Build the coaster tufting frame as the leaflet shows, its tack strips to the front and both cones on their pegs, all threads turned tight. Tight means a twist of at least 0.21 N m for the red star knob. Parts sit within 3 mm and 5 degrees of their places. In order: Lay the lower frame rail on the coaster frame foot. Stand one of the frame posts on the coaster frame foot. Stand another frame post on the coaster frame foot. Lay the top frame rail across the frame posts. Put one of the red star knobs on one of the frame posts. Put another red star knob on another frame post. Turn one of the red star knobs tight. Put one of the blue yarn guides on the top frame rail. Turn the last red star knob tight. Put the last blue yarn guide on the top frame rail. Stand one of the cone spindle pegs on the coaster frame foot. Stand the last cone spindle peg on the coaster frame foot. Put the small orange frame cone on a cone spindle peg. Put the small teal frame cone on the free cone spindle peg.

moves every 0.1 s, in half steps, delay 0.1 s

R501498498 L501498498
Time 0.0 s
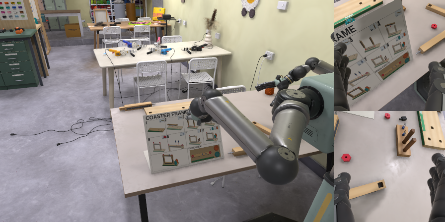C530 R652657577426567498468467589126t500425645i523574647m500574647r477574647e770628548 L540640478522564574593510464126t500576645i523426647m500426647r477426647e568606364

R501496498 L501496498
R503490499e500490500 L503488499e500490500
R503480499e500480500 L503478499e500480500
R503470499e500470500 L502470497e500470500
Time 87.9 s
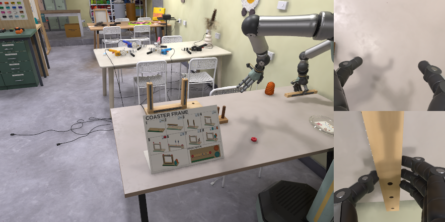C530 R777698683527596508472500596030t500476644i523524646m500524647r477523646e796576641 L641656608503590544588477541090t500557645i523402633m500450647r477400631e597548531

L487556393477458486500t500491500m500512500e490524465
L486558391476456488500t500491500m500510500
L486556391477458489500t500491500m500505500
L486556391477458492500t500492500m500503500
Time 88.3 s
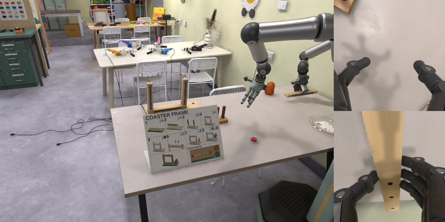C530 R777698683527596508472500596030t500476644i523524646m500524647r477523646e796576641 L638668585502596528567478571069t500548645i523402633m500463647r477400631e594554521

L487558393479460493500t500492500m500502500e498542451
L486560394480462495500t500496500e499544446
L484562393482464496500t500496500e502536455
L487566396483468497500t500499500e504532465
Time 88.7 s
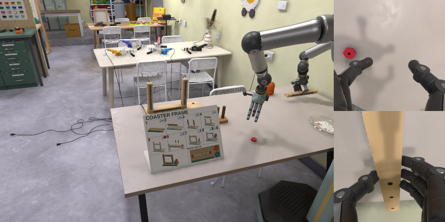C530 R777698683527596508472500596030t500476644i523524646m500524647r477523646e796576641 L635681561501599513542488590058t500540645i523402633m500465647r477400631e593562510

L490568407486472500500t500495499i500497497m500508498r500498498e508538463
L493566429489478500500t500499500i500496496m500501500e512544470
L495558451493486502500t500499500m500501500
L498532476497494500500t500498500i500493494m500496501r500496496
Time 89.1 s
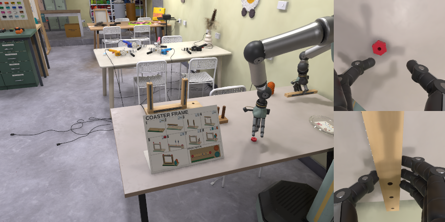C530 R777697683527596508472500596030t500476644i523524646m500524647r477523646e796576641 L633696541501600501521499598050t500537645i523402633m500470646r477400632e595570502

L500510492r500496496
Li500496496
Rm500487495r500489497 Li500499499r500497498
hold
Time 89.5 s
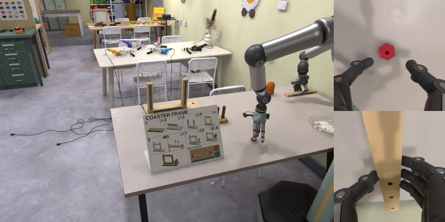C530 R777698683527596508472500596030t500476644i523524646m500524647r477523646e796576641 L633701538501600500518500598053t500536645i523397629m500466647r477400632e596573501

Li500497498r500497497
hold
L500500500i500499499r500499499
hold
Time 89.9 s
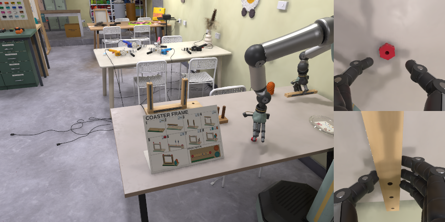C530 R777698683527596508472500596030t500475644i523524646m500523646r477523646e796576641 L633701538501600500518500598052t500536645i523398629m500466647r477398629e596573501

Rt500520493i500488496m500487496r500488497
hold
hold
L497522494m500501500
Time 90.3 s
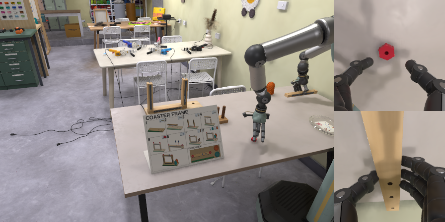C530 R777698683527596508472500596030t500475644i523524646m500523646r477523646e796576641 L633701538501600500518500598052t500536645i523397629m500466647r477397629e596573501

L494546492t500496500i500502501m500507499r500502502
L498548493t500499500i500500499m500502500r500500501
L500538497t500498500i500499500m500503500
L501528499m500498500
